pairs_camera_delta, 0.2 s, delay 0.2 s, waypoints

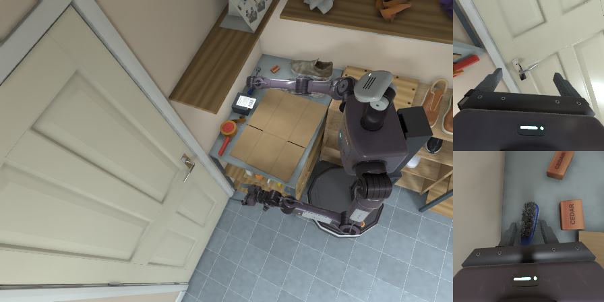R 214 -482 1926, 27 -26 93, 93 33 -18, 50. L 57 222 1467, -85 -6 53, -48 54 -70, 110. Base. Camera 2394, -23 -41 -88

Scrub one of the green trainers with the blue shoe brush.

R: position x=+0 y=+0 z=+0 rotation rx=+0.0 ry=-0.1 rz=+0.0 grip=-39 | L: position x=+0 y=+0 z=+0 rotation rx=-0.5 ry=-0.2 rz=+0.1 | base forward=+0 left=+0 turn_left=+0.0
